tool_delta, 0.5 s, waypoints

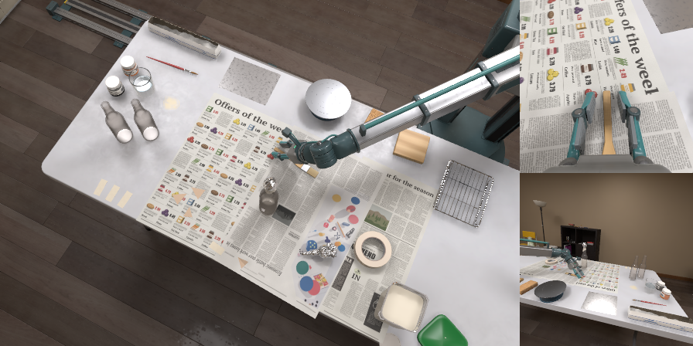R 85 1414 638, -56 73 39, 58 0 82, 37. Base. Camera 1436, 1 93 36, 100 -1 0

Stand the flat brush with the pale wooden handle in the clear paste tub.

R500500500501500499463 B500500500
